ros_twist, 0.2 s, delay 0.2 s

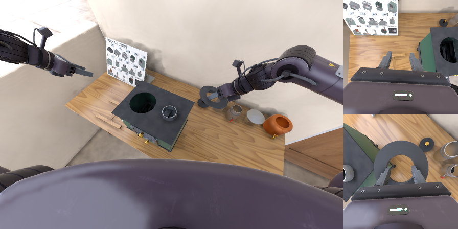R 486 -192 313, 30 39 -87, 42 -88 -25, 59. L 536 416 399, 51 -35 -79, -55 -83 1, 50. Base. Camera 122 3 754, 50 2 -87, 4 -100 0

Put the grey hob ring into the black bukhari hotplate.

right_twist: {linear: {x: 0.069, y: 0.216, z: 0.078}, angular: {x: 0.10, y: 0.11, z: 0.26}}
right_gripper: {position: 0.072}
left_twist: {linear: {x: 0.001, y: 0.002, z: -0.001}, angular: {x: 0.00, y: 0.00, z: 0.00}}
left_gripper: {position: 0.050}
cmd_vel: {linear: {x: 0.000, y: 0.000}, angular: {z: 0.00}}
